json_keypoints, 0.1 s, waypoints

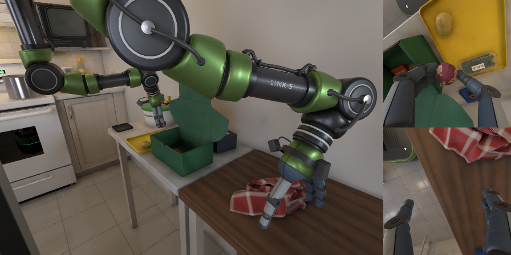R 568 -399 125, 0 0 -100, 100 0 0, 126, tips 0 -75 146, 12 74 147, -12 74 147. L 489 265 116, 12 -14 -98, 31 95 -10, 33, tips 0 25 145, 12 -25 147, -12 -26 147. Base. Camera 250 -603 436, 39 85 -36, 91 -42 -2
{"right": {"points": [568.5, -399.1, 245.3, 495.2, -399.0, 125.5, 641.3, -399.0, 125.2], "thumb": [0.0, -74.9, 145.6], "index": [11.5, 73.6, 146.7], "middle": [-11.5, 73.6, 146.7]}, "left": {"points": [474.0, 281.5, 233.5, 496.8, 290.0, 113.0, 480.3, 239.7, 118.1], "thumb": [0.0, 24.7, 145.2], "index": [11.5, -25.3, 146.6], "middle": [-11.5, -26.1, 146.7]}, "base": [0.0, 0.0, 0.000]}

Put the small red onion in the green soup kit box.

{"right": {"points": [569.2, -399.1, 245.0, 496.0, -399.0, 125.1, 642.1, -399.0, 124.9]}, "left": {"points": [486.2, 226.8, 259.6, 508.6, 231.6, 140.2, 501.4, 193.2, 143.8], "thumb": [0.0, 15.9, 142.9], "index": [11.5, -17.4, 144.7], "middle": [-11.5, -18.1, 144.7]}, "base": [0.0, 0.1, 0.000]}
